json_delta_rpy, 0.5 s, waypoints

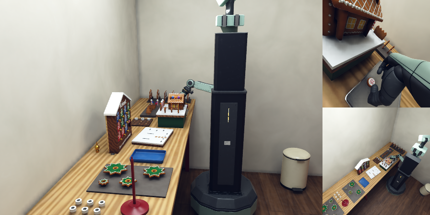R 136 408 893, 0 0 -100, -20 98 0, 23, tips 22 26 129, 23 85 130, 8 53 88, -13 49 78. Base. Camera -2274 249 1611, 95 12 -28, 12 -99 -2

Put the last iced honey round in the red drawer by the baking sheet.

{"arm": {"position": {"x": 0.2, "y": 0.1, "z": -6.5}, "rotation": {"roll": -0.1, "pitch": -0.1, "yaw": -0.5}, "grip": 0.23, "thumb": {"thumb_x": 0.8, "thumb_y": -1.9, "thumb_z": 0.3}, "index": {"index_x": -0.3, "index_y": 3.0, "index_z": 1.3}, "middle": {"middle_x": -0.8, "middle_y": -0.1, "middle_z": 1.4}, "ring": {"ring_x": -0.8, "ring_y": -0.1, "ring_z": 1.6}}, "base": {"forward": -0.2, "left": 0.0, "turn_left": 0.0}}
